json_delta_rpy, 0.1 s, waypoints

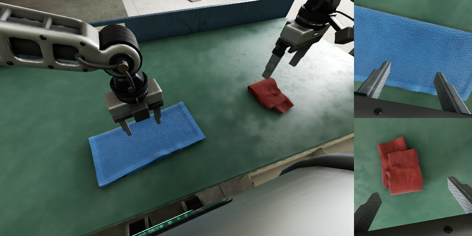R 365 -447 359, 0 0 -100, -16 99 0, 108. L 351 -19 298, 0 0 -100, 11 -99 0, 71. Base. Head -20 54. Camera 108 -25 644, 55 -20 -81, -35 -94 0

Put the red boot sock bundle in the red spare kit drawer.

{"right": {"position": {"x": 0.5, "y": -1.4, "z": -1.9}, "rotation": {"roll": 0.0, "pitch": 0.0, "yaw": 4.5}}, "left": {"position": {"x": 1.1, "y": -0.7, "z": -1.8}, "rotation": {"roll": 0.1, "pitch": 0.5, "yaw": 0.0}}}
